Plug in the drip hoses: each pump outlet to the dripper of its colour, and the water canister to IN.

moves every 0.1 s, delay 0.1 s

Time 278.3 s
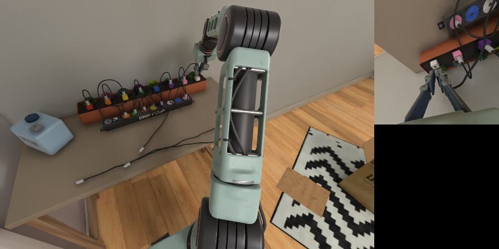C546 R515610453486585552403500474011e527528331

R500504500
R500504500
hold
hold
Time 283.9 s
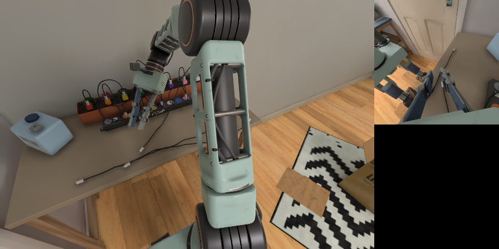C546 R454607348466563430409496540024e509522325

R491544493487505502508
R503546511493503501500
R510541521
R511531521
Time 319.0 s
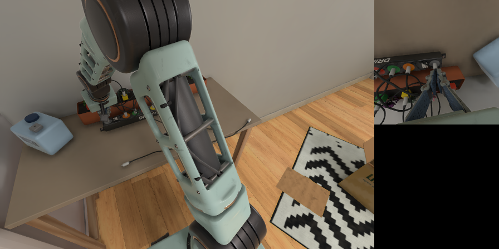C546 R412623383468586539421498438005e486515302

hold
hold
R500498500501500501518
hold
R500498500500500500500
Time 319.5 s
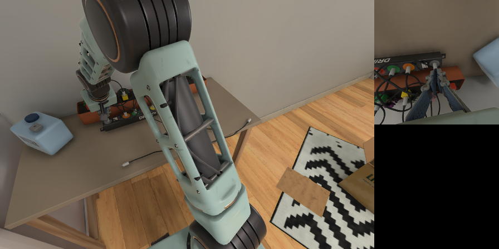C546 R412623383468586539421498438005e486515303

hold
hold
hold
R503494497
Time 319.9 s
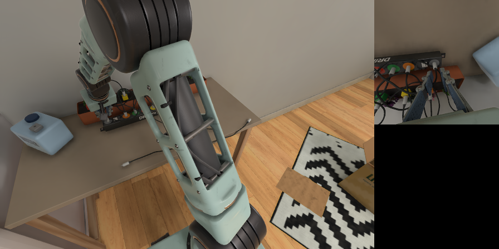C546 R411623383468586539421498438024e486515303

R507483492500499499500
R514470488498497496500
R521463485495495489500
R529463486494493485500
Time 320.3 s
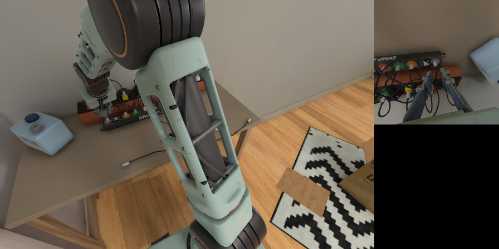C546 R416613379471588536423501436024e492510297

R536469488493492484500
R544475492493492483500
R547483496493492483500
R548489498492492484500
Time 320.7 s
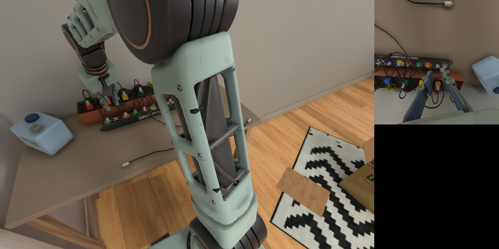C546 R430601375486596526432510428024e497508294

R550492500492492483500
R552495501493492483500
R551497502493492483500
R551498503493492483500
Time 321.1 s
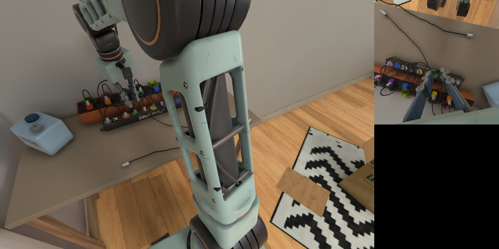C546 R451597374506599515444516418024e499508295

R551500503493492483500
R551502503493493483500
R550503503493493483500
R549504503493492483500
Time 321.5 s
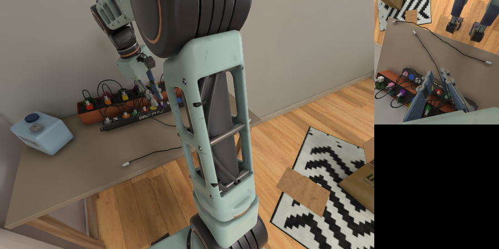C546 R473597376529596507459519411024e500509298

R550504504493492483500
R550505504493492484500
R550507503493492484500
R549508503494492484500
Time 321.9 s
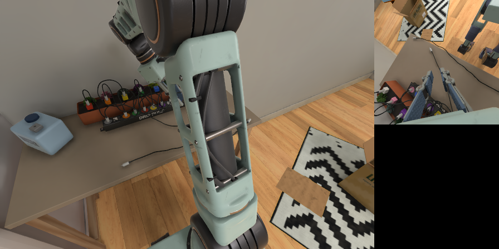C546 R495598377550586502475516404024e500510302

R548510504494492484500
R549513504493492484500
R547516503493492484500
R541523503494492484500
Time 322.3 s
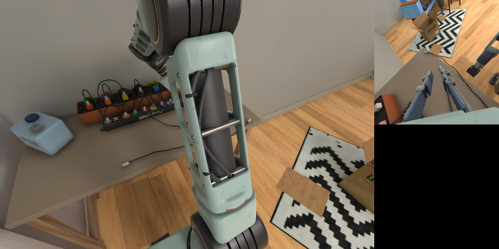C546 R520604378571570501492509401024e499513307

R531534502494492484500
R512543501495493487508
R490547500497496493500
R477542499499498498500
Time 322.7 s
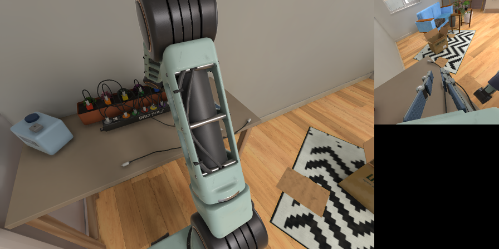C546 R531617379583555503503501400024e494518315

R475533499
R482521499
R492509499
hold
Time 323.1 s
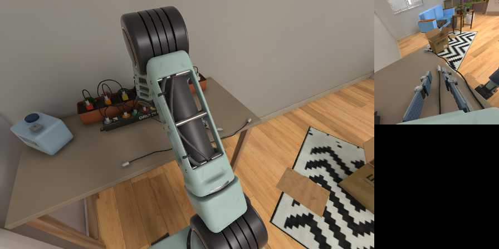C546 R522632378585553504505500400032e486528323

R500500500
R500500500500500500500
R506502500500502500492
R517504499500504500500
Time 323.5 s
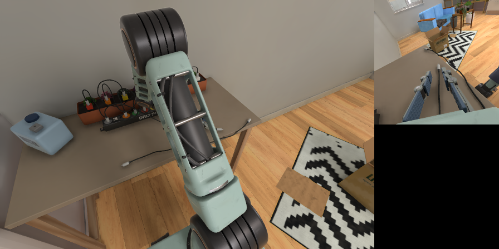C546 R521631378585553504505500400032e486527322

R524506498500506500500
R526507498500507500500
R520508499500506500500
R510511499
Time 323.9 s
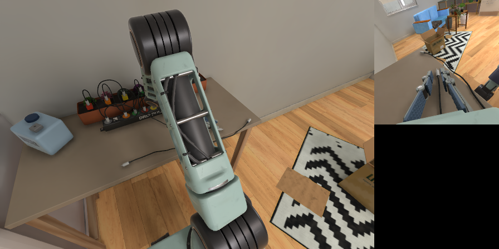C546 R530634378585553497497500400024e489529326

R502511500
R499508500
R499504500
hold
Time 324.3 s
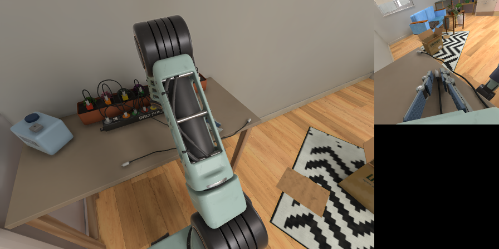C546 R533638378585553495494500400024e488532328

hold
R500501500500500500476
hold
hold
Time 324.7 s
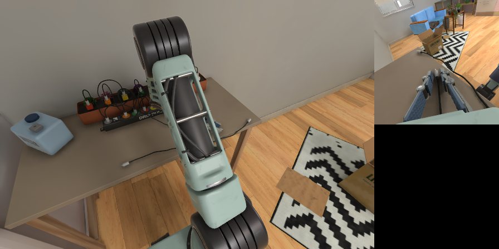C546 R533638377585553495494500400020e488532329

hold
hold
hold
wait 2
R498487500501501502500
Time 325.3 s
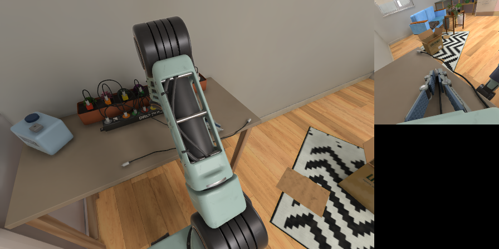C546 R533638378585553495494500400011e488532329

R495472498503502504500
R488461494506505507500
R479459491507507509500
R469461488507508509500
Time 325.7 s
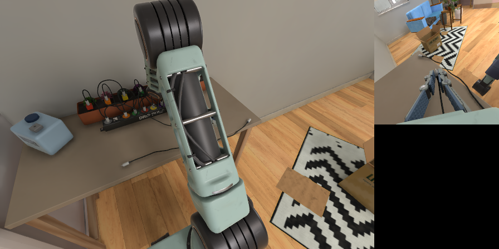C546 R529626376580560495489506401011e492524321

R463466486508508510500
R459472485508508510500
R457477484508509510500
R453481483508509510500
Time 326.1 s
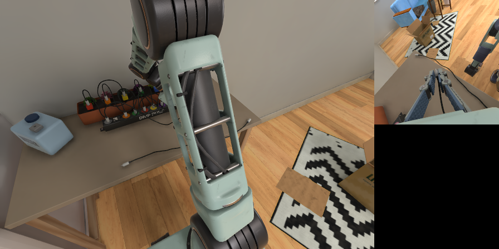C546 R512612370569572494476516404011e496514308

R453484483507508511500
R452486482508508511500
R451488482508508511500
R451490482508508511500
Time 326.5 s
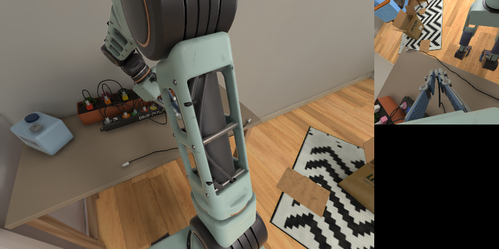C546 R491604362556583497461523411011e497510299

R451491483508508511500
R450492482508508511500
R450494482508508511500
R449495482508508512500
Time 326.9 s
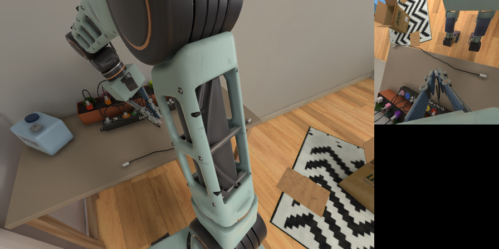C546 R469601354542591502447526419011e497508293

R450496483508508512500
R450497483508508511500
R449497483508508511500
R450498484508508511500
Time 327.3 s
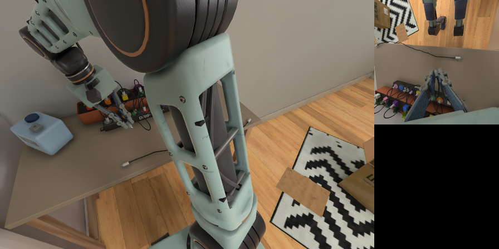C546 R446599347528596510433527430011e495507289

R449498484508508512500
R449499484508507512500
R449499484509507511500
R449499485509508511500
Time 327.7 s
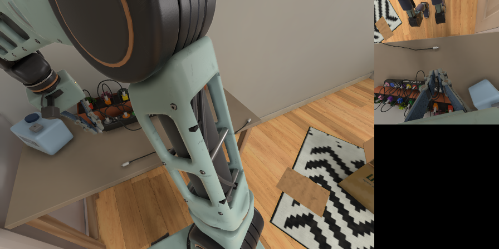C546 R424598340514597520421523443011e491508287

R449499486508508512500
R449500488508507512500
R448500490508507511500
R447500492508508511500
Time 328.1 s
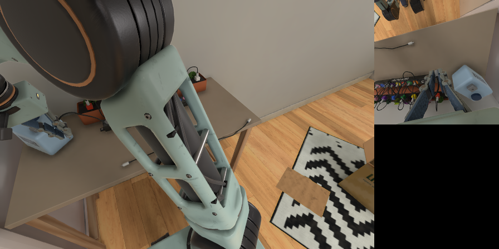C546 R401598334501595532412516455011e483510285

R448501496509508511500
R447501504509508512500
R449501513509507512500
R456502525507506510500
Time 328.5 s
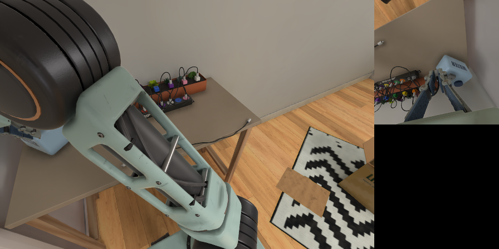C546 R375599335490588546405505470011e466519284

R463502534506505508500
R473501536
R484500531502500502500
R493500519
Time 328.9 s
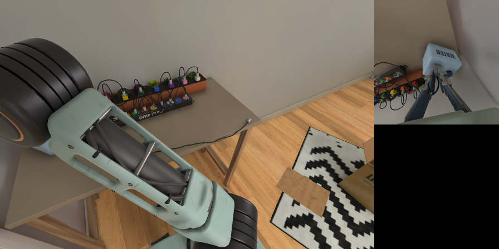C546 R363600347487585551403500475011e458528287

hold
hold
hold
hold
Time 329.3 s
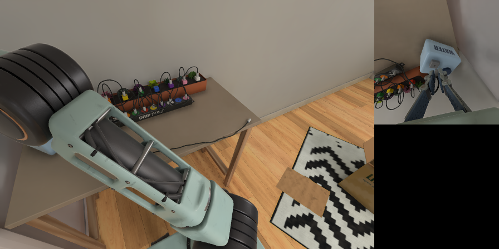C546 R362600350486585551403500474011e456530289

hold
hold
R501503501
R501506501501500500500
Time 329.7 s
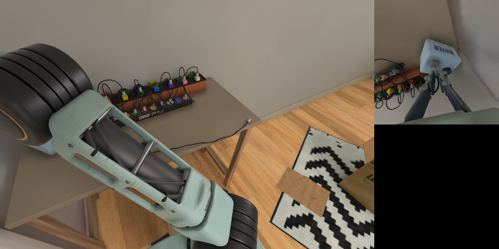C546 R362600350486585551403500474011e456530289

R501508501501500501500
R501507500501500501500
R501505501
R500505500
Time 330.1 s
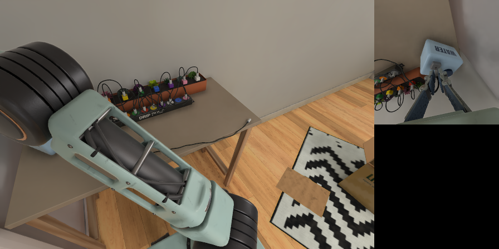C546 R363603351485584553403499474011e456529289

R500504500
R500503500
R500502500
hold
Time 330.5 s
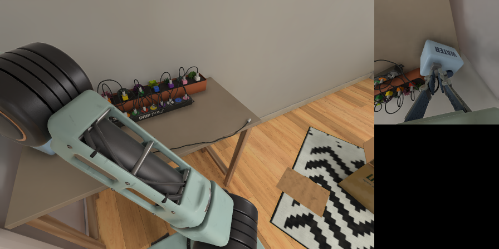C546 R362604351485584553403499474011e456529289

hold
R500502500500496500500
R500503501500492500500
R501504501499489500500
R502505500499487499500
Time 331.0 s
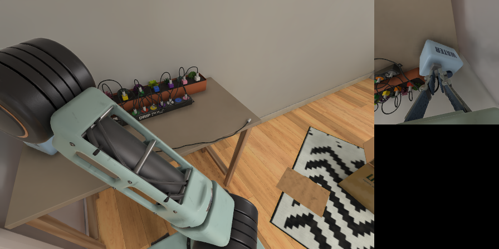C546 R362605351482583552405499468011e458528289

R502508500499485499500
R502509500499484499500
R502509500499482498500
R502510501499481497500
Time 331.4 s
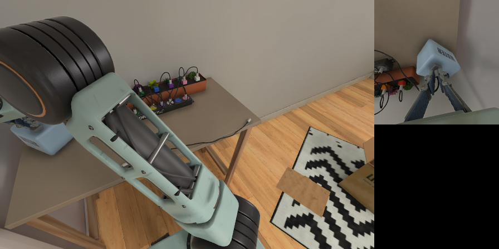C546 R363605352469583545416498446011e466522293

R502510501499481498500
R501510501499485498500
R500509500499497498500
R498508498499511498500
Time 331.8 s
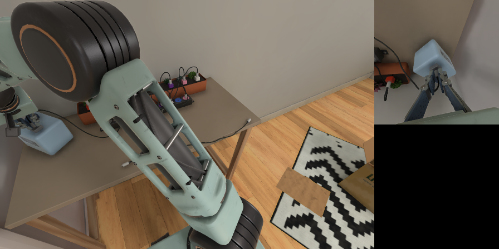C546 R364606352459584537431498428011e471520298

R498508497499518499500
R497508497499519499500
R497507498498519499500
R497507498498517500500
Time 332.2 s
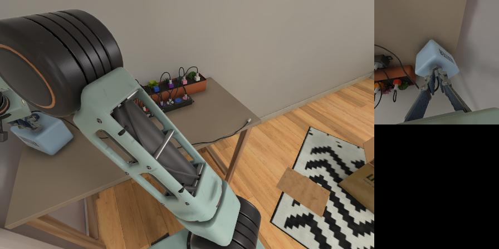C546 R363606352469584545417499444011e465523292

R498507498498511500500
R499507499
hold
hold
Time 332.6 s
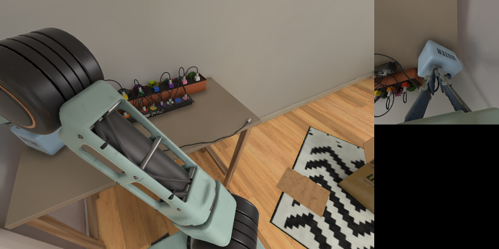C546 R363606351477584549409499459011e460526290

hold
R500502500
R499498500500500500500
R499497500500500500500
hold
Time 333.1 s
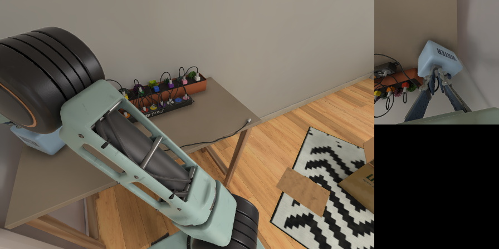C546 R363606351477584549409499459011e461526290

hold
R500497500501500501513
hold
hold
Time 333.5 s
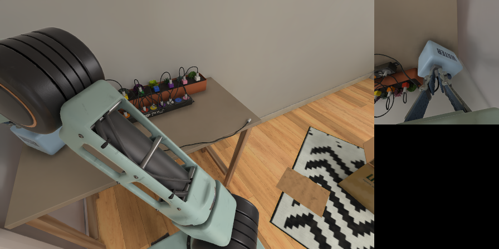C546 R363606351477584549409499459015e461525290

hold
R502495497
R506483490500499499500
R515473485499497496500
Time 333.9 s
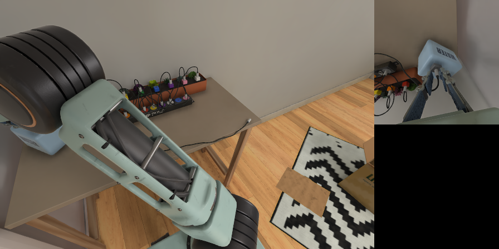C546 R364604350477584549409499459024e463524289

R528468485499493491500
R541472490498490488500
R549480496498489487500
R553489502498490486500
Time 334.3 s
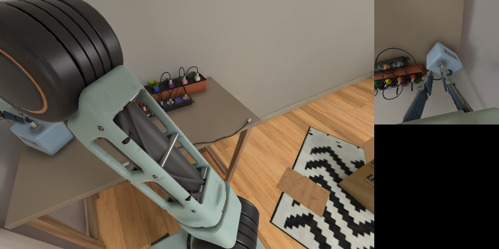C546 R374592345481587546414508450024e471517287

R555495506499490485500
R556498508498489485500
R555500509498489486500
R555502510498490486500
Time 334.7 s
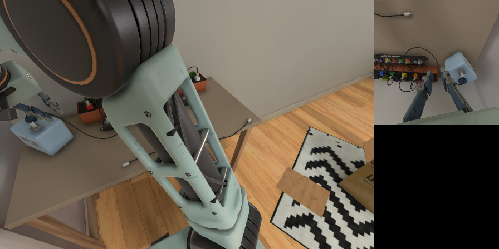C546 R398588347492591542426523436024e485510286

R555504511499490486500
R554504512499490486500
R554504512498489486500
R554505512498489486500
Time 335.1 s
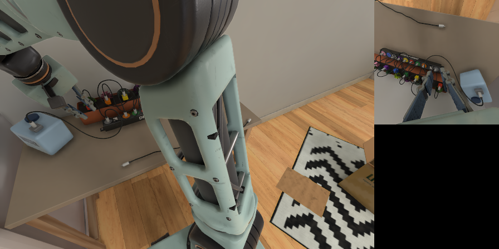C546 R422589351503592539443534425024e496506283

R554506512499490486500
R554507512499490486500
R553507512498490486500
R553507513498489486500
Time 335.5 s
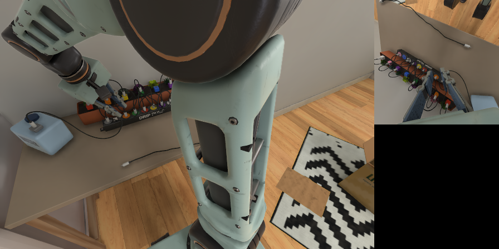C546 R449592357516591538467542415024e506503278

R553507513499489486500
R552508512499490486500
R553509512499490486500
R552509513499490487500
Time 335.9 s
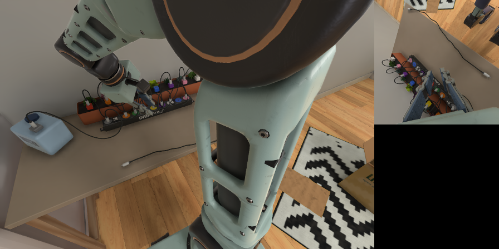C546 R469595362527588540488544411024e510502276

R552509512498490487500
R551510512498489486500
R551510513499489486500
R552511513499489486500
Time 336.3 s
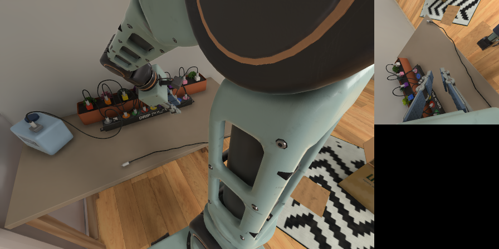C546 R495600368538582543515541410024e514502273

R552511513499490487500
R551512513499490487500
R551513513499489487500
R551513513499489487500
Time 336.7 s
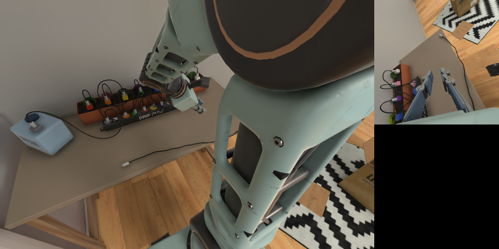C546 R516605373545576547534534412024e516502274

R551514513499490487500
R550515513499490487500
R549516513499489487500
R549518513499489487500
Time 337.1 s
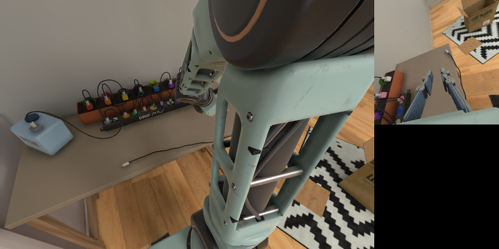C546 R538611378551568553554524419024e515502278

R548520514499490487500
R548523515499490487508
R546527514499490487500
R537529513500491489500
